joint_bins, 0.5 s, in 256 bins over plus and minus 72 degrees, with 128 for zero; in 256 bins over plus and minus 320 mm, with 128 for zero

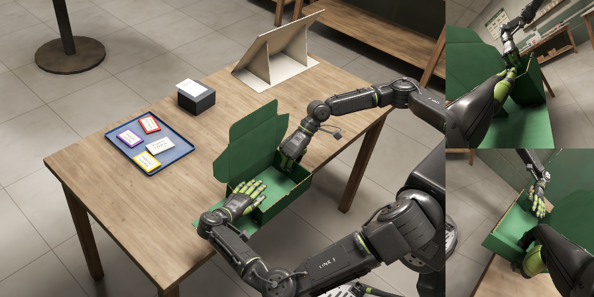R joints 78 27 -94 85 104 -48 -41, 483 -1 850, 2 2 -100, 2 100 2, 21, tips 13 20 124, 20 55 121, 5 55 119, -9 43 53, -22 42 52. L joints 32 47 -37 70 125 -72 -85, 465 224 806, -2 -52 -85, -22 83 -51, 26, tips 48 -107 72, 27 -143 97, 4 -153 102, -17 -145 97, -40 -123 85. Torso joints 402. Base. Camera -57 936 1921, 50 -53 -69, -70 -71 5

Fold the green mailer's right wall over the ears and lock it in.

129 128 128 128 128 126 129 51 128 128 128 128 127 128 128 128 128 128 128 128 128 128 128 128 128 128 128 128 128 128 79 128 128 129 128 128 128 128 128 128 128 128 128 128 129 129 128 128 128 128
